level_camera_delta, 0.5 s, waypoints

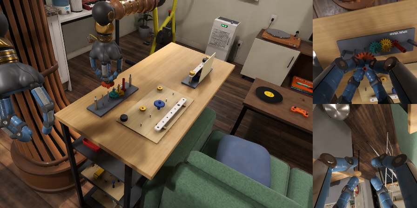R -271 455 397, 38 82 -43, 85 -49 -19, 49, tips 0 -35 179, 34 0 179, 0 34 179, -34 0 179. L -159 552 820, 2 100 0, -4 0 100, 7, tips 0 14 178, 14 0 179, 0 -13 178, -13 -1 178. Camera 703, 7 64 77, 99 -11 0

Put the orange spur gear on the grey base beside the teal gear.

R500500500500500500499t500500500i501500500m500500500r500500500 L501515500502508505493t500493496i489501494m500511494r511498494
